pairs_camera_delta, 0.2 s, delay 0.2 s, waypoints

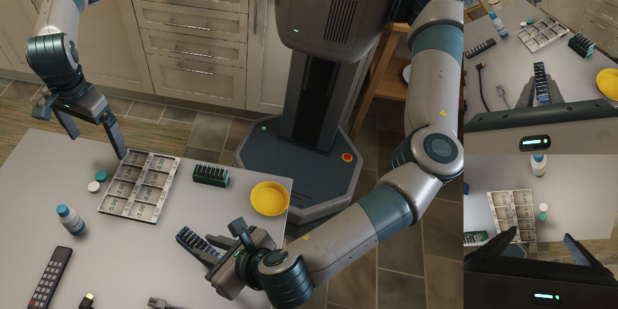R -318 -27 861, 1 58 81, -90 -34 26, 128. L -56 196 769, -53 3 85, 66 -62 44, 29. Camera 797, -1 -58 -81

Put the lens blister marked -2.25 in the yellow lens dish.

R: position x=+1 y=+0 z=+1 rotation rx=+0.0 ry=-0.1 rz=+0.0 | L: position x=+0 y=-23 z=-33 grip=-5
